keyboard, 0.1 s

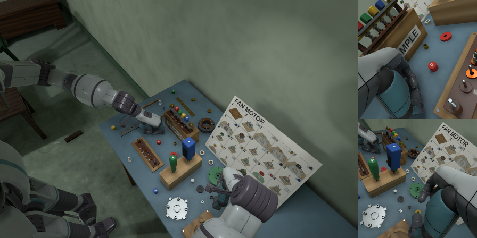R 115 771 278, -29 95 -11, 30 20 93, 15, tips 24 33 133, 26 83 135, 8 54 93. L -151 999 691, 0 100 0, -100 0 -3, 0, tips 24 -43 133, 27 -71 136, 9 -54 93. Base. Camera 999, -1 79 62, 100 2 0

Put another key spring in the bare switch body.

L> middle 0 0 -2
